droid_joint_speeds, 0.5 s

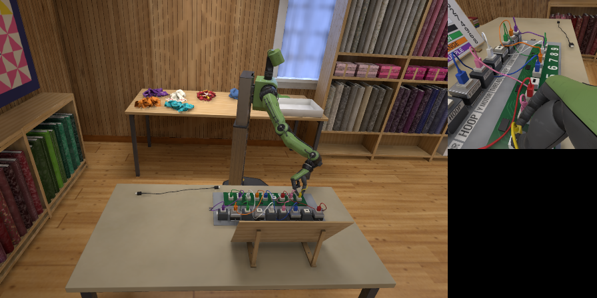R joints 34 57 31 -81 139, 314 -807 896, 19 -51 -84, -97 -22 -8, 3, tips 15 32 124, 18 55 125, 7 45 63, -10 43 56. Torso joints 698. Base. Camera 68 -2080 1801, -13 87 -47, 98 18 6

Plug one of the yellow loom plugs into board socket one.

[0.10, -0.01, -0.13, 0.04, 0.19, 1.00, 0.000, 0.000, 0.000, 0.000, 0.000, 0.000, 0.000, 0.000, 0.000, 0.000, 0.000, 0.000, 0.000, 0.000, 0.000, 0.000]
